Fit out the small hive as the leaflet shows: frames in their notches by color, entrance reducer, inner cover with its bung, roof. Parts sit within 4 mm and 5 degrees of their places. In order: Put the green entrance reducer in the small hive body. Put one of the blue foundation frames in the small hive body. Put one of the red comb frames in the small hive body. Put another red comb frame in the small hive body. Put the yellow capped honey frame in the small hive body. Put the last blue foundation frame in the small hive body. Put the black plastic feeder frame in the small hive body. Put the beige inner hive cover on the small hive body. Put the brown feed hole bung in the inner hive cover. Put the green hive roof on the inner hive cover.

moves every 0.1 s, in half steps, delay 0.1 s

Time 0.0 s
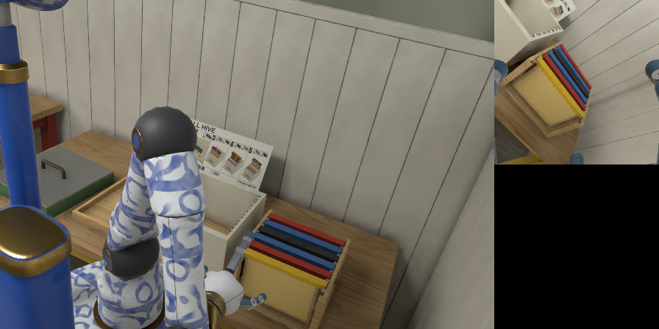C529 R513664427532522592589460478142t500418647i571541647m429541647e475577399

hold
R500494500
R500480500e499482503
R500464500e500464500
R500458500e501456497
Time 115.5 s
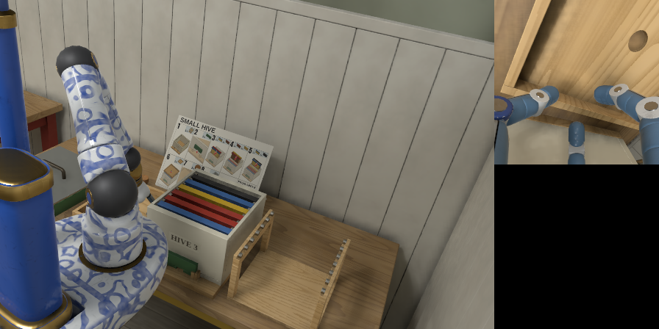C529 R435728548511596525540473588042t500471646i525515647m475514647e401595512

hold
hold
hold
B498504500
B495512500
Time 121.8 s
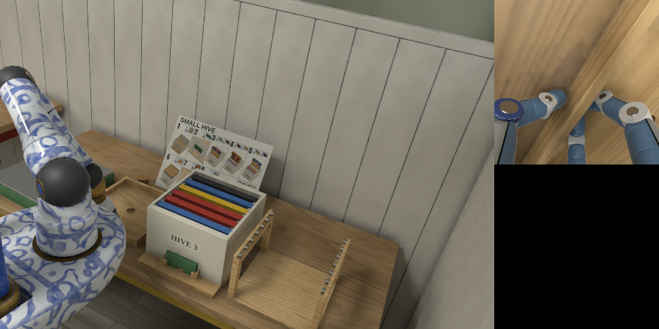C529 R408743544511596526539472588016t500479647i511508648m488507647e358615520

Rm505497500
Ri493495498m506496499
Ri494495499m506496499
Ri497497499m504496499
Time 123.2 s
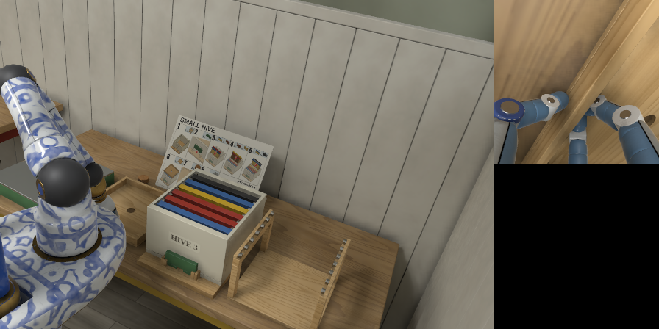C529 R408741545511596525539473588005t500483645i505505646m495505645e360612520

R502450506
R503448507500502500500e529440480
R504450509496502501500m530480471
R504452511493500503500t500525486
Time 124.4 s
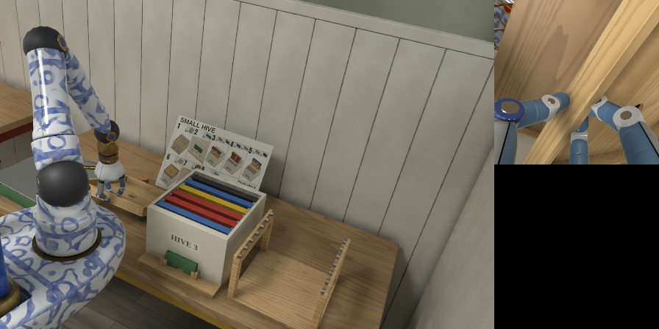C529 R411715552501600504541495591006t500484644i505507646m495507646e383585513

R521434541472500511500t500523487i470479471m529479472e474538526
R519442542474500510500i471479472e484546536
R518450540476500510500e495550541
R517458536482500509500i471479473m528480473e500546539
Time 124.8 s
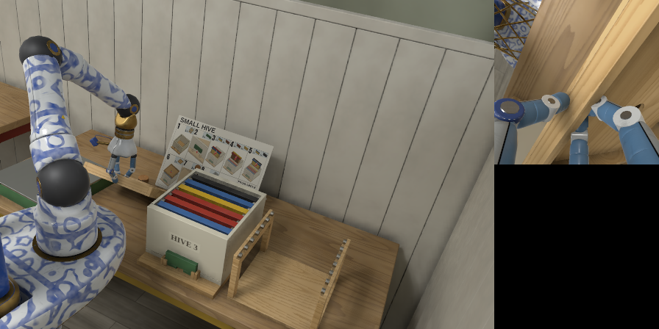C529 R415701560492598482541520589006t500484644i505507646m495507646e378593518

R514464529488500507500e502538532
R509466518491500506500e500522517
R504460509e499506503
R501456504500500500500e491498493
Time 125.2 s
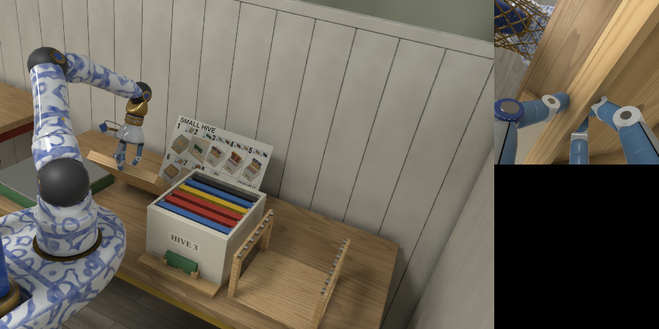C529 R418691565487595471539532586006t500484644i505507646m495507646e378601525

R501458502t500521489i473480475m526481476e488496492
R501468502e490494491
R500480500e495492493
hold
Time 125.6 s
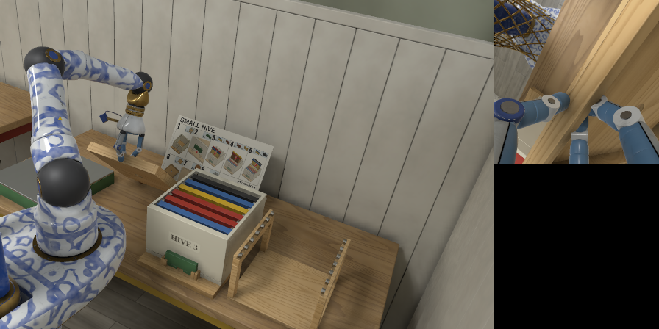C529 R418685565487595471539532586006t500484644i505507646m495507646e377601524

hold
hold
R500496500504500499500
hold
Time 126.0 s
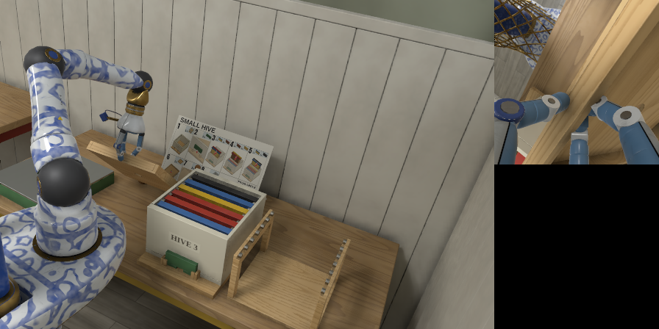C529 R418685565487595471539532586006t500484644i505507646m495507646e377601524

hold
R500492500
R500482500504500499500
R500468500
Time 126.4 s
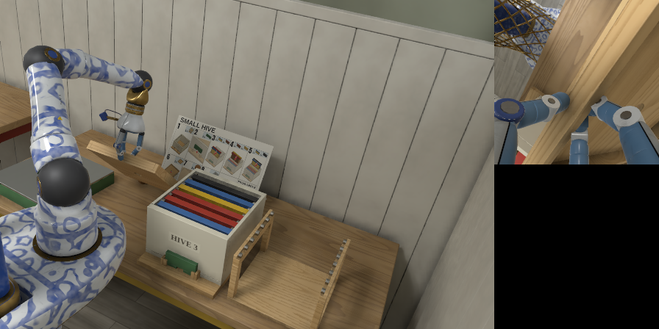C529 R418683565487595471539531586006t500484644i505507646m495507646e376600523

R502454499t500518491i476482479m523482480e496492491
R502438499e492494490
R499426496
R494416491i477483480m523483480
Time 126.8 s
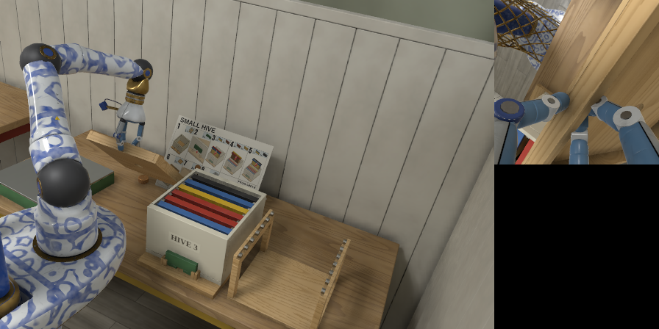C529 R417671565487595472539531587007t500483644i505507646m495507646e375597520

R493412483
R490414476
R489422468
R495432465500500500500t500517492i477483481m522483481
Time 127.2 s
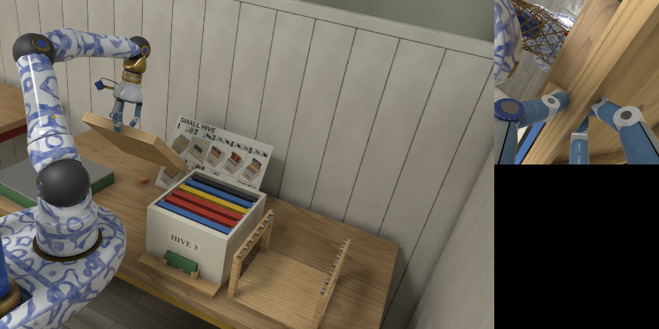C529 R416655561487595472539531587007t500484644i505507646m495507646e375590515

R505440464
R519448462
R533456463
R548462464i478483481m521484482
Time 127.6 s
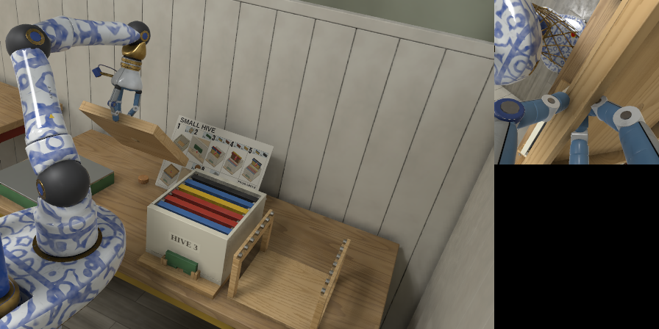C529 R419642551487595472539531586007t500483645i505507647m495507646e377582506

R563468464t500517492
R576476465499498498500
R584484468
R588492471
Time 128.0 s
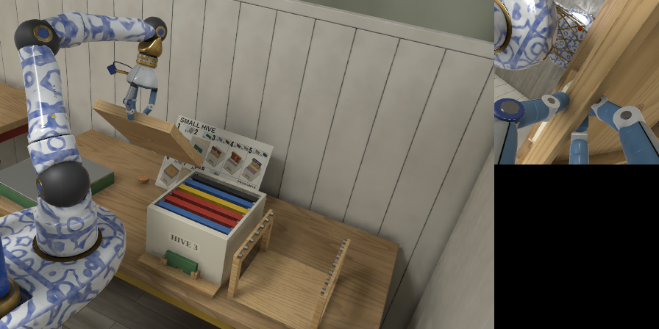C529 R435637544487595470539533586007t500483645i505507647m495507646e385579506

R591496474t500516493i479484483m521484483
R592500476t500515493m520484484e554500522
R590502477e556502523
R588502478502500499500m520484483e556506523
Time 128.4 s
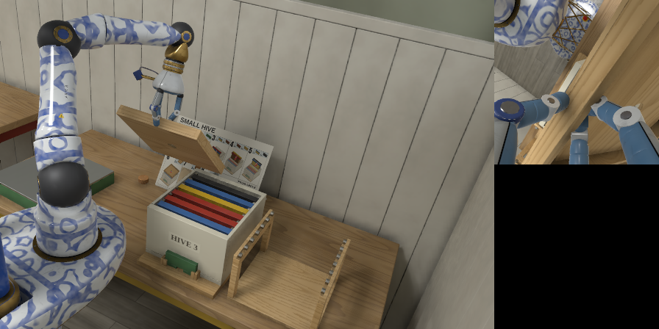C529 R455637538486594470539533586007t500483645i505507647m494507647e396580511

R588504478e559510524
R591504479e561512523
R589504480e564512520
R582504480e560514515
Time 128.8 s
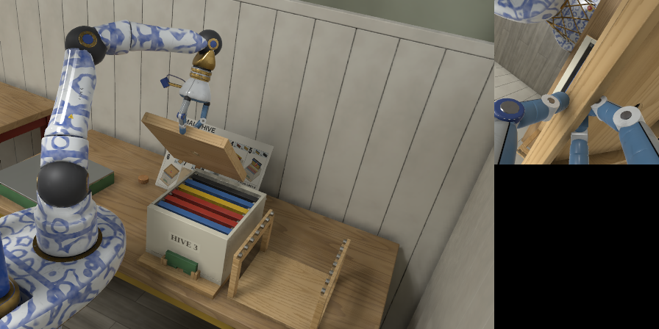C529 R474639533486594469539534586007t500483645i505507647m494507647e410583517

R574502481e556514512
R561502484501500497500e549512509
R547500488e538508504
R532500494i480484483e526506500
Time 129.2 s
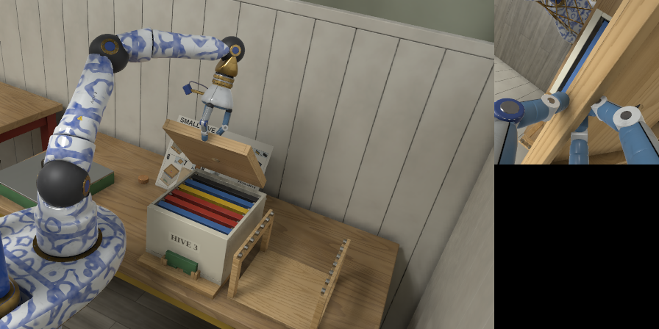C529 R488640530486594469539534585007t500483645i505507647m494507647e422586520

R518498497e514502499
R507498497e506498498
R502496499e499496498
R500496500e499496498
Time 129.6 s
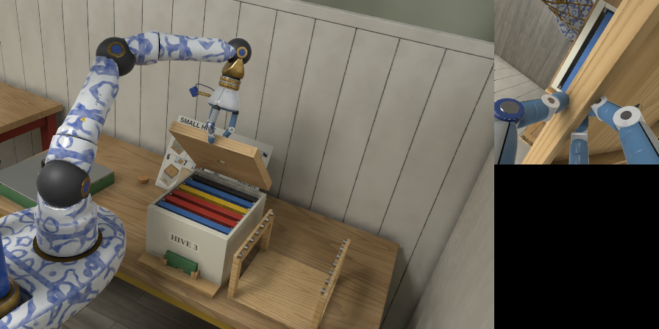C529 R490640529486594469539534586007t500483645i505507647m494507647e424587520

Re499496498
hold
hold
R496504501
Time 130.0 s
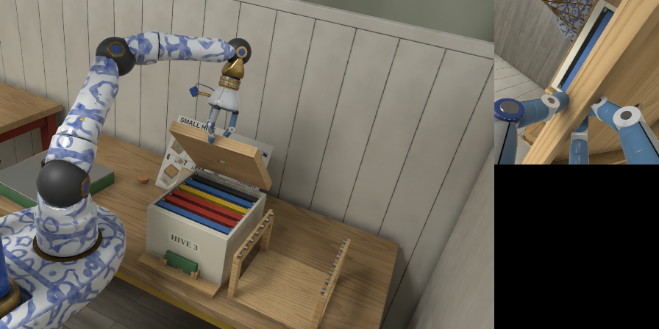C529 R490640529486594469539534586007t500483645i505507647m494507647e424587520

R494510502504500500500
R494514500506500500500m521485483
R494518496
R494520491507502497500
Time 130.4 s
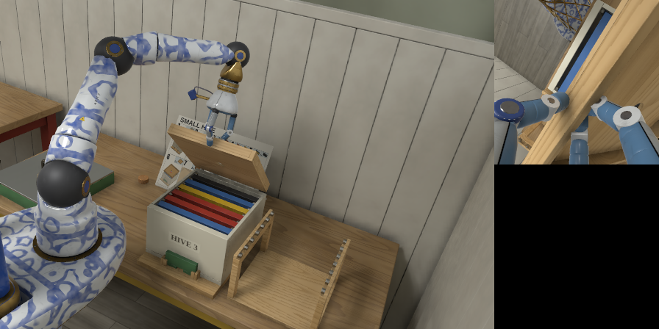C529 R489644529486595471539533586007t500483645i505507647m495507647e422587520

R493520488511500496500
R492524480515500494500e470484488
R487530473518500491500e460486490
R484538465523500488500e452474476
